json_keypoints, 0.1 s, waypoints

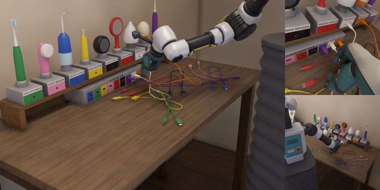R 324 -578 71, 32 -14 -94, -39 -92 0, 15, tips 18 26 107, 17 69 108, 6 43 74, -10 40 66, -22 39 60. Base. Camera 881 654 533, -38 -84 -38, -91 42 -1
{"arm": {"points": [285.1, -561.2, 183.3, 331.0, -561.3, 71.0, 317.1, -593.9, 70.9], "thumb": [17.6, 25.5, 106.6], "index": [17.2, 68.5, 107.7], "middle": [6.3, 43.3, 73.9], "ring": [-10.2, 40.3, 66.4], "little": [-21.6, 39.2, 59.7]}, "base": [0.0, 0.0, 0.000]}

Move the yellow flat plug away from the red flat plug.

{"arm": {"points": [295.3, -557.8, 180.3, 336.5, -540.2, 67.5, 335.2, -576.4, 67.2], "thumb": [17.5, 24.7, 107.4], "index": [17.2, 68.0, 107.7], "middle": [6.2, 43.3, 74.0], "ring": [-10.3, 40.0, 65.9], "little": [-21.5, 39.4, 58.2]}, "base": [-0.1, -0.4, 0.000]}
